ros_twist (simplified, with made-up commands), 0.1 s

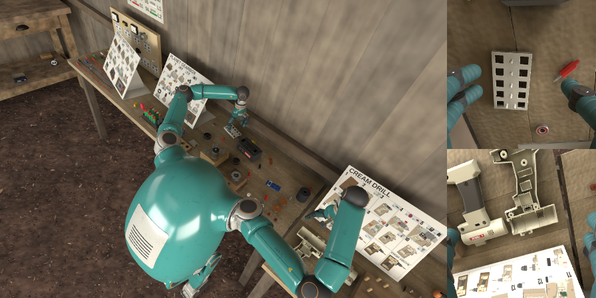R 257 -466 223, 0 0 -100, 27 96 0, 126, tips 0 -75 146, 12 74 147, -12 74 147. L 569 214 84, 2 0 -100, -98 21 -2, 81, tips 0 50 146, 12 -49 147, -12 -49 147. Base. Camera -373 -414 1075, 55 41 -73, 68 -72 11

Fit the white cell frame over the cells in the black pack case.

right_twist: {linear: {x: 0.000, y: 0.000, z: 0.000}, angular: {x: 0.00, y: 0.00, z: 0.00}}
right_gripper: {position: 0.126}
right_thumb: {thumb_x: 0.000, thumb_y: 0.000, thumb_z: 0.000}
right_index: {index_x: 0.000, index_y: 0.000, index_z: 0.000}
right_middle: {middle_x: 0.000, middle_y: 0.000, middle_z: 0.000}
left_twist: {linear: {x: -0.001, y: 0.002, z: -0.009}, angular: {x: 0.00, y: 0.00, z: 0.00}}
left_gripper: {position: 0.082}
left_thumb: {thumb_x: 0.000, thumb_y: 0.000, thumb_z: 0.000}
left_index: {index_x: 0.000, index_y: 0.000, index_z: 0.000}
left_middle: {middle_x: 0.000, middle_y: 0.000, middle_z: 0.000}
cmd_vel: {linear: {x: 0.000, y: 0.000}, angular: {z: 0.00}}
